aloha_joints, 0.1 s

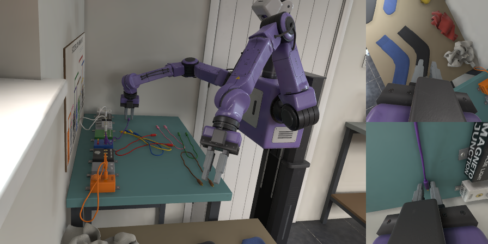R joints 108 65 56 81 -65 -95 -38, 528 -510 841, -3 -25 -97, 99 -14 0, 20. L joints 162 -14 -27 124 16 -21 28, 466 445 993, 34 42 -84, 77 -64 -1, 20. Torso joints 685. Base. Camera 777 1058 1349, -32 -90 -31, -95 30 11
[2.833, -0.253, -0.475, 2.156, 0.278, -0.363, 0.493, 0.22, 1.881, 1.133, 0.983, 1.410, -1.128, -1.661, -0.663, 0.21, 0.685, 0.000, 0.000, 0.000]

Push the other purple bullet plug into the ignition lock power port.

[2.833, -0.252, -0.475, 2.157, 0.278, -0.362, 0.492, 0.22, 1.928, 1.120, 0.970, 1.449, -1.132, -1.737, -0.585, 0.21, 0.686, 0.000, 0.000, 0.000]
